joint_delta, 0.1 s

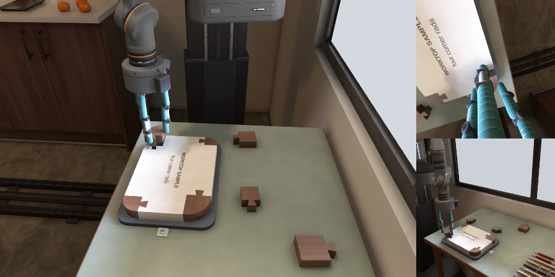R joints 12 29 52 129 -4 -1 -52, 423 -216 84, 0 0 -100, 26 -97 0, 51. Torso joints 867. Base. Camera 1110 -109 567, -80 5 -60, 7 100 -1

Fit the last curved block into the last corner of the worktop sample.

R495508503498514499487490 B500500500
